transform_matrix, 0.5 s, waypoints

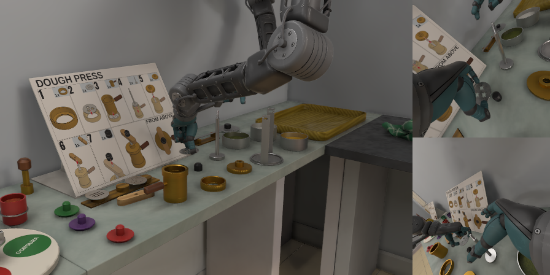R 89 -151 940, 56 70 -44, 78 -63 0, 96, tips 15 -12 123, 23 106 124, 6 106 125, -10 40 66. L 236 -28 818, -7 0 -100, 1 100 0, 32, tips 16 -14 109, 16 -79 110, 6 -44 65, -10 -43 57. Base. Camera 530 1165 1215, -27 -92 -28, -96 28 1
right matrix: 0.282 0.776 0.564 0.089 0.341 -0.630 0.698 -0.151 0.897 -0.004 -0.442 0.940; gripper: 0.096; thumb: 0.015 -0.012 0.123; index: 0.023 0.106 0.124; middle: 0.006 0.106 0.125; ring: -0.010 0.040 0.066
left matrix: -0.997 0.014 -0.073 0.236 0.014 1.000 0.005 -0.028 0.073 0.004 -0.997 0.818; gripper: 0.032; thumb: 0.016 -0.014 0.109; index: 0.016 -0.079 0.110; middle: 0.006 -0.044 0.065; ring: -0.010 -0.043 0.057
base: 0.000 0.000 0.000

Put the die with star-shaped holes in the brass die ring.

right matrix: 0.282 0.776 0.565 0.089 0.340 -0.631 0.697 -0.151 0.897 -0.004 -0.442 0.940
left matrix: -0.836 -0.487 -0.251 0.220 -0.472 0.873 -0.124 0.047 0.280 0.015 -0.960 0.831; gripper: 0.017; thumb: 0.016 -0.019 0.108; index: 0.016 -0.075 0.109
